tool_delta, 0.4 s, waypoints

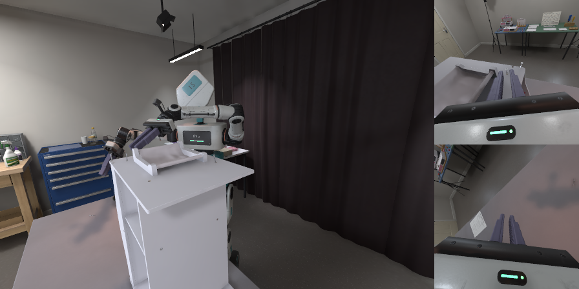R -636 348 932, -25 76 -60, -2 62 79, 14. L -304 143 646, -41 43 -81, -89 0 45, 18. Base. Camera 703, -1 22 98, 100 3 0

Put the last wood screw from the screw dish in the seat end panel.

R563642538481494544500 L500500500500500500500 B500500500
